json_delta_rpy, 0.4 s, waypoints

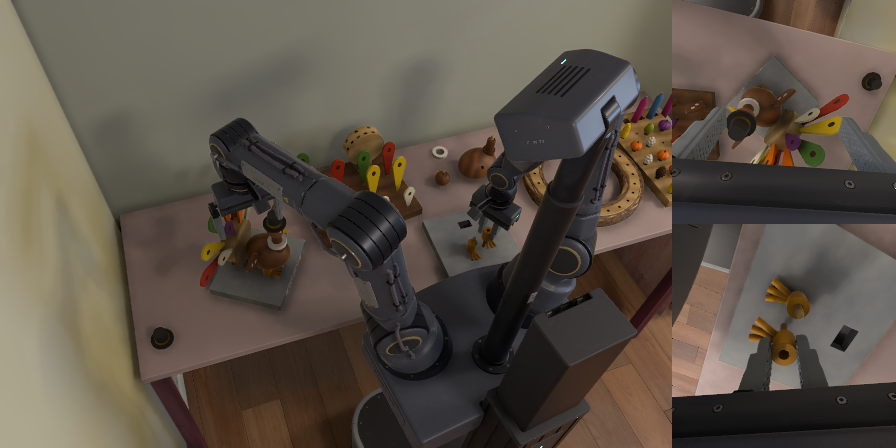R 263 -184 87, 0 0 -100, 93 36 0, 23. L 344 381 340, 0 0 -100, 0 100 0, 110. Base. Camera -413 538 1318, 55 -25 -79, -42 -91 0

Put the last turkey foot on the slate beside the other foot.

{"right": {"position": {"x": -0.3, "y": -0.8, "z": -10.4}, "grip": 0.00}, "left": {"position": {"x": 0.3, "y": 0.3, "z": -0.3}}, "base": {"forward": -0.1, "left": 0.0, "turn_left": 0.0}}
